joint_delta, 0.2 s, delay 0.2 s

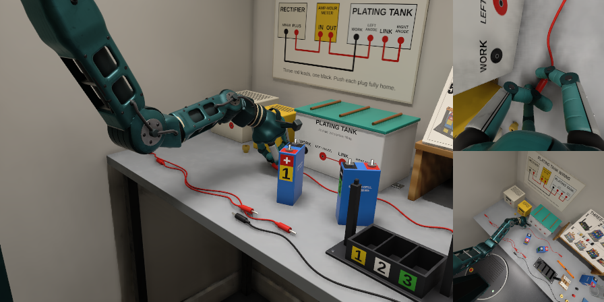R joints -4 21 75 -42 -38 -133, 656 -36 20, 44 -18 -88, -81 34 -47, 34, tips 0 29 106, 20 12 152, -20 11 152. Torso joints 652. Base. Camera -183 -644 437, 67 66 -35, 70 -71 0

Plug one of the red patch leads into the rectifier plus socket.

R421513478331324706504t500500500i503502502m498501501 B500500500
